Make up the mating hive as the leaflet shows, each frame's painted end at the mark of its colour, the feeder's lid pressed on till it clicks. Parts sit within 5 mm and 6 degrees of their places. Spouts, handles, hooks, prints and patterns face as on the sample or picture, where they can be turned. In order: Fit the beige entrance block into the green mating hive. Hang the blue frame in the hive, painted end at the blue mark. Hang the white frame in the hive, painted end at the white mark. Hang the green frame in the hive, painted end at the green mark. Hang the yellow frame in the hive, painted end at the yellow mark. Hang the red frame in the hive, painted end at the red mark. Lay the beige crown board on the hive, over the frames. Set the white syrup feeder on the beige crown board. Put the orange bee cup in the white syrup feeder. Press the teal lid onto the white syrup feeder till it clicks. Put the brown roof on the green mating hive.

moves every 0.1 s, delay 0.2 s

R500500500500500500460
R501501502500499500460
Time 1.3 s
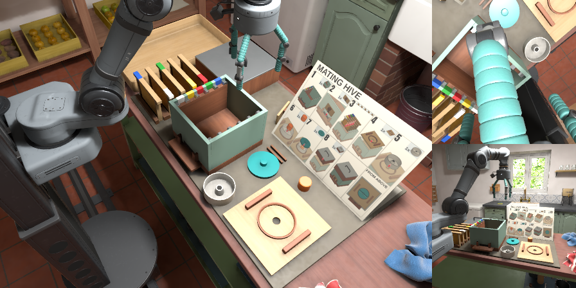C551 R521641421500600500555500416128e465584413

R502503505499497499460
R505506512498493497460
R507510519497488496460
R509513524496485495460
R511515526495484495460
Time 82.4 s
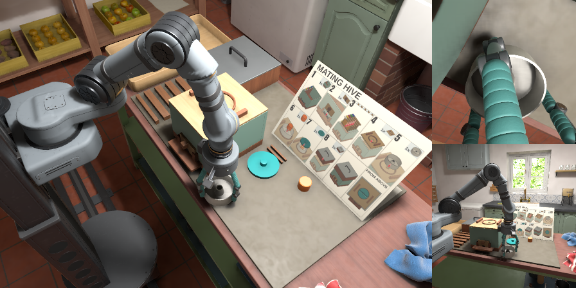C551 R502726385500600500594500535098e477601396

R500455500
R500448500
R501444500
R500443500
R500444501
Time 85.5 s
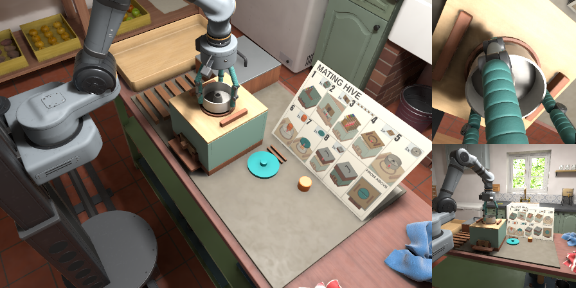C551 R501681440500600500594500535098e449580432

hold
R500500500
hold
hold
R500500500500500500510
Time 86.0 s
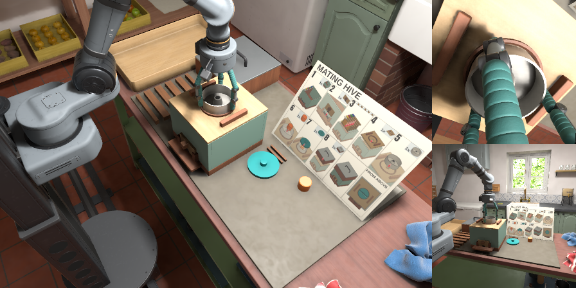C551 R501683440501600500594500535098e450581432

hold
hold
hold
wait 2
R500494500
R501486500
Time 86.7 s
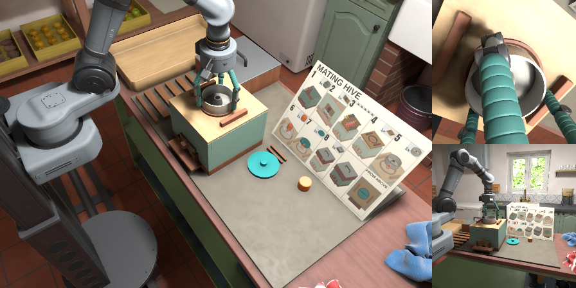C551 R501683440501600500594500535109e450581432

R504474497
R509467493
R521470485500500499500
R533481476500500499460
R541495470500500498460
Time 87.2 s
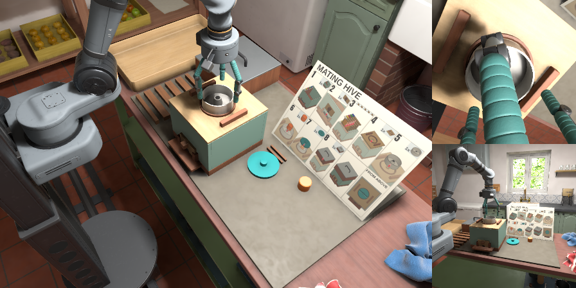C551 R503673439501600500594499535109e447579430

R545507468500500497460
R544516468500501496460
R543522469500500496460
R542526470500500496467
R541529470500500495500
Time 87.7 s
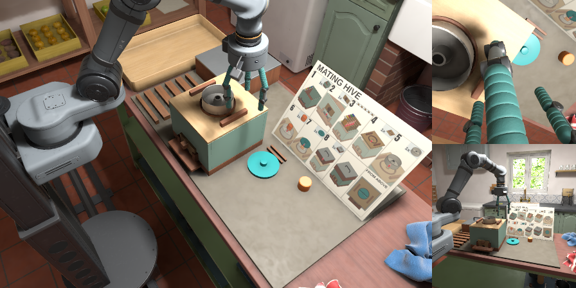C551 R523671424505600499594496535086e462585422

R540531471500500495500
R539532472500500495500
R538534473500500495500
R538535473500500495500
R537536473500500495500
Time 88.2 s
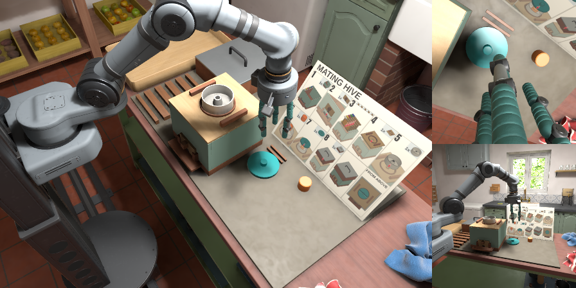C551 R544686408511599499593490535053e479597412

R536536474500500496500
R531535477500500497500
R526531481500500497500
R518523487
R511515493
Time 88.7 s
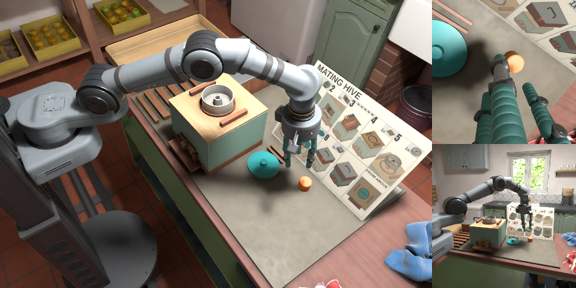C551 R562704394516599499593486535053e493617402

R505508498
hold
hold
hold
R502506499
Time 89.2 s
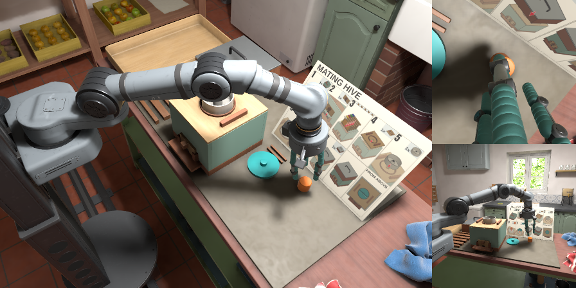C551 R567712390517598499592484535053e497627398

R503513499
R503520499
R504523500
R504521500
R503517499
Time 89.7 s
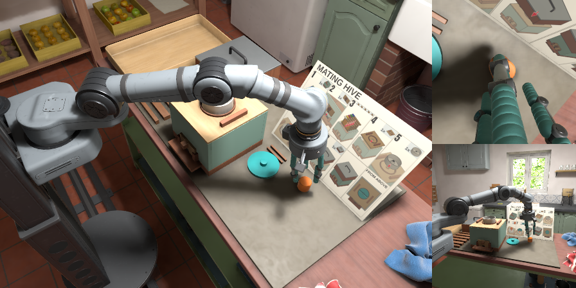C551 R568716390518598499592484535053e498630398

R503513499
R503510500500500499482
R501507500
R501504500500500500500
hold
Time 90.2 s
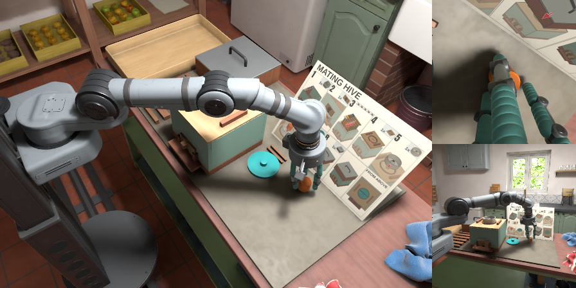C551 R569725390518598499592484535052e499639397

hold
hold
R500496500500500500494
R500490500
R499478501
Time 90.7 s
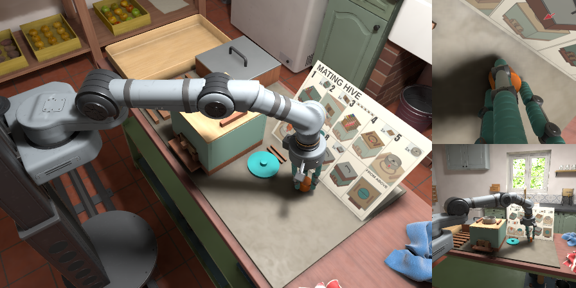C551 R570726390518598499592484535039e500640397

R495468503
R487461509500500501500e491463512
R479458515500500502500e485456517
R472460521500500503500
R468462523500500504500
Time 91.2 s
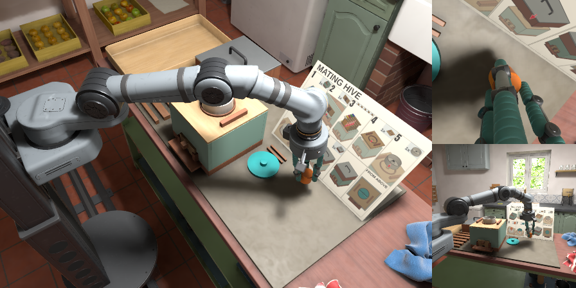C551 R568713391518598499592483535039e497628399

R466465523500500505500
R465466523500500505500
R464467524500500505500
R464467525500500505500
R465466525500500504500
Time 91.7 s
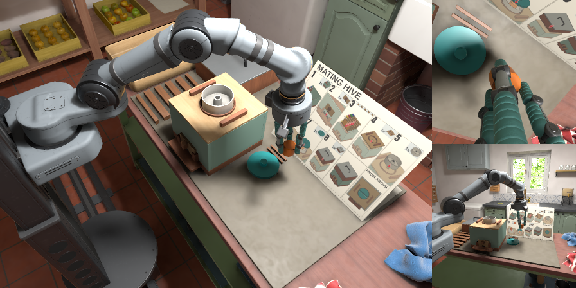C551 R552693403513599499593488535039e485604409

R466466524500500504500
R464468525500500505500
R463470526500500505500
R462474528500500505500
R460479529500500504500
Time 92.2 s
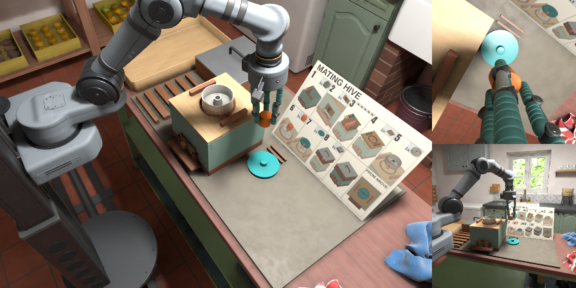C551 R533675417508600500593493535039e470589418

R457487530500500504500
R457493530
R461500528500500503500
R467506524
R478509516e485497512
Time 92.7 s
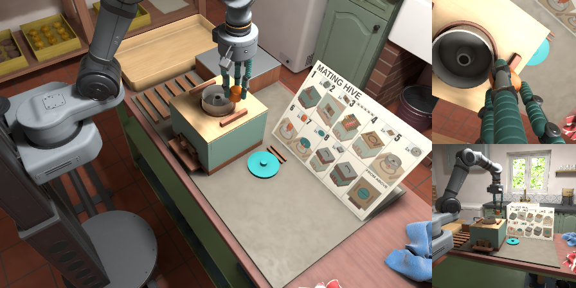C551 R512666432503600500594498535039e453580426

R487508509
hold
R499501501
hold
hold
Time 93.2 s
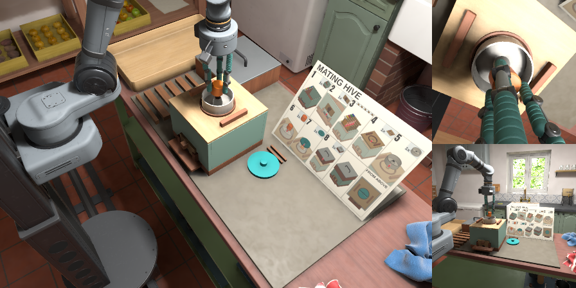C551 R501669440501600500594500535039e445578431

R500504500
R500509500
R500514500
R500517500
R499517500
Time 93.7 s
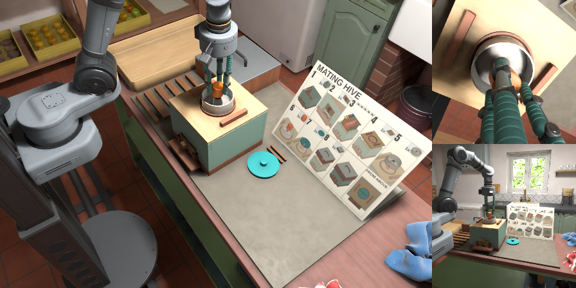C551 R501671440500600500594500535039e446578431

R500513500
R500510499
R500509500
R500507500
R500505500
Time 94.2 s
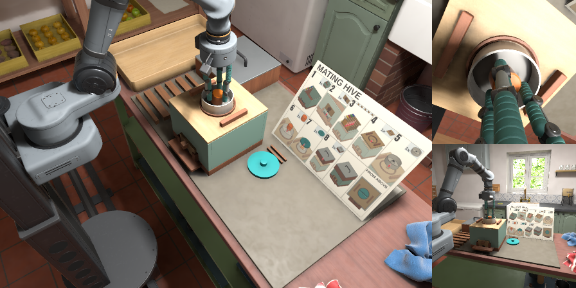C551 R501678440500600500594500535039e448580432

hold
hold
hold
R501501500500500500500
hold
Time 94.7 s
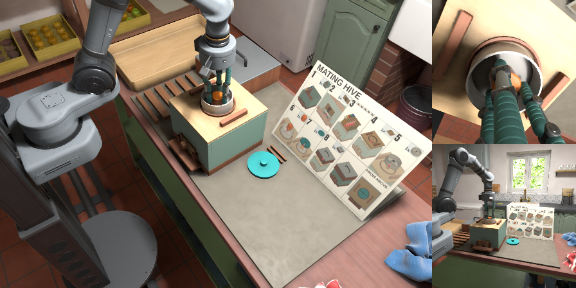C551 R501680440501600500594499535039e448580432

hold
hold
R500500500
hold
hold
hold
R500500500500500500510
R500500500500500500508
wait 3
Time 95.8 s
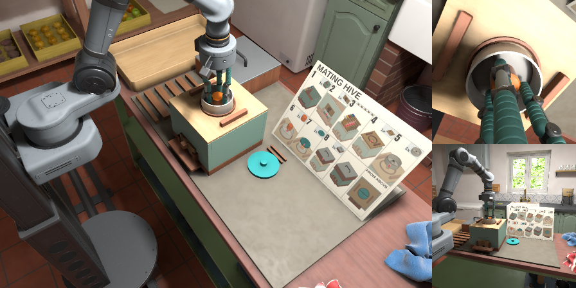C551 R501680440501600500594499535043e448580432

hold
R500495500499500500500
R501489500
R503478499
R507469495500502501500
R517470487500506501500
